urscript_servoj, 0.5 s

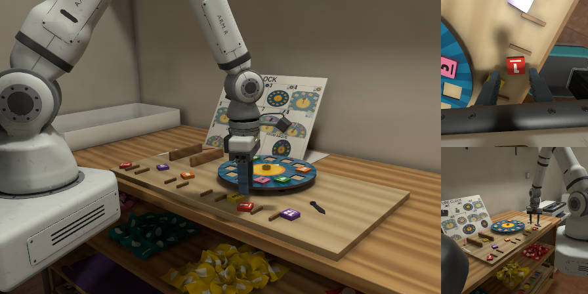R joints 48 31 126 0 22 34, 340 -315 876, 1 -1 -100, -99 -14 -1, 42. Torso joints 533. Base. Camera -443 -612 1201, 88 40 -27, 41 -91 -3
servoj([0.8428, 0.5473, 2.1919, -0.0028, 0.3921, 0.5920])
rq_move(158)
set_torso([0.533])
set_base([0.000, 0.000, 0.0000])

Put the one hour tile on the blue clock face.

servoj([0.8484, 0.6030, 2.2011, -0.0029, 0.3271, 0.6226])
set_base([0.000, 0.000, -0.0003])
